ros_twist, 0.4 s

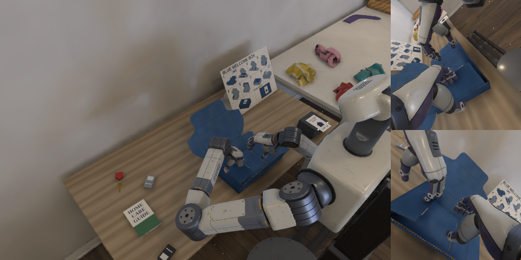R 406 -70 139, 11 1 -99, 99 9 11, 55, tips 15 11 124, 21 82 125, 4 81 125, -12 81 121, -28 84 110. L 428 70 118, 0 9 -100, 1 100 9, 60, tips 15 -10 124, 21 -86 125, 4 -84 125, -13 -85 122, -28 -86 109. Base. Camera -38 720 1169, 52 -47 -72, -66 -75 1

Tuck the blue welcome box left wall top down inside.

right_twist: {linear: {x: 0.193, y: -0.002, z: 0.150}, angular: {x: 0.02, y: -0.01, z: 0.02}}
right_gripper: {position: 0.055}
right_thumb: {thumb_x: 0.000, thumb_y: 0.000, thumb_z: 0.000}
right_index: {index_x: 0.000, index_y: 0.000, index_z: 0.000}
right_middle: {middle_x: 0.000, middle_y: 0.000, middle_z: 0.000}
right_ring: {ring_x: 0.000, ring_y: 0.000, ring_z: 0.000}
right_little: {little_x: 0.000, little_y: 0.000, little_z: 0.000}
left_twist: {linear: {x: 0.000, y: 0.000, z: 0.000}, angular: {x: 0.00, y: 0.00, z: 0.00}}
left_gripper: {position: 0.060}
left_thumb: {thumb_x: 0.000, thumb_y: 0.000, thumb_z: 0.000}
left_index: {index_x: -0.001, index_y: 0.006, index_z: 0.002}
left_middle: {middle_x: 0.000, middle_y: 0.000, middle_z: 0.000}
left_ring: {ring_x: 0.000, ring_y: 0.000, ring_z: 0.000}
left_little: {little_x: 0.000, little_y: 0.000, little_z: 0.000}
cmd_vel: {linear: {x: 0.000, y: 0.000}, angular: {z: 0.000}}
